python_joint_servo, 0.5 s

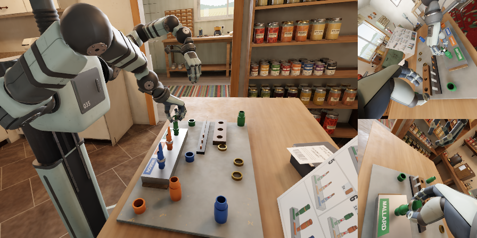R joints 123 3 68 116 45 13 -18, 395 103 112, -2 1 -100, 74 68 -1, 21, tips 12 22 104, 20 56 105, 5 57 105, -9 35 52. L joints 155 68 42 112 55 -32 -92, 438 279 217, 1 0 -100, -56 83 0, 27, tips 12 -19 105, 20 -59 105, 5 -59 105, -8 -34 56. Torso joints 726. Base. Camera 589 -563 460, -23 86 -45, 97 22 -8
right.servo_j([2.155, 0.053, 1.193, 2.026, 0.781, 0.219, -0.316])
right.gripper.move(0.021)
right.move_thumb(0.012, 0.022, 0.104)
right.move_index(0.020, 0.056, 0.105)
right.move_middle(0.005, 0.057, 0.105)
right.move_ring(-0.009, 0.035, 0.052)
left.servo_j([2.712, 1.182, 0.734, 1.957, 0.961, -0.563, -1.609])
left.gripper.move(0.027)
left.move_thumb(0.012, -0.019, 0.105)
left.move_index(0.020, -0.059, 0.105)
left.move_middle(0.005, -0.059, 0.105)
left.move_ring(-0.008, -0.034, 0.056)
torso.move(0.726)
base.move(0.000, 0.000, 0.000)

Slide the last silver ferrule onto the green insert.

right.servo_j([2.102, 0.029, 1.147, 2.019, 0.751, 0.284, -0.332])
right.gripper.move(0.019)
right.move_thumb(0.012, 0.023, 0.105)
right.move_index(0.020, 0.055, 0.105)
right.move_middle(0.005, 0.056, 0.106)
right.move_ring(-0.009, 0.034, 0.056)
left.move_index(0.020, -0.058, 0.105)
left.move_middle(0.005, -0.058, 0.105)
left.move_ring(-0.008, -0.034, 0.055)
